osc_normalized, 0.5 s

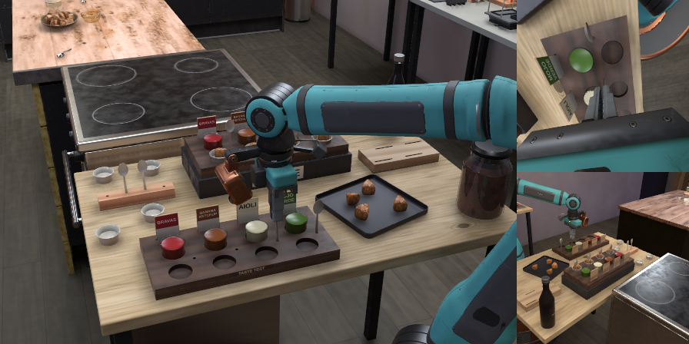R 323 189 903, 0 -3 -100, -100 10 0, 4. Camera -599 651 1587, 79 -36 -50, -42 -91 0

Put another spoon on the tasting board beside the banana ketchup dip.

[0.001, -0.001, 0.016, -0.003, 0.002, 0.000, 0.62]
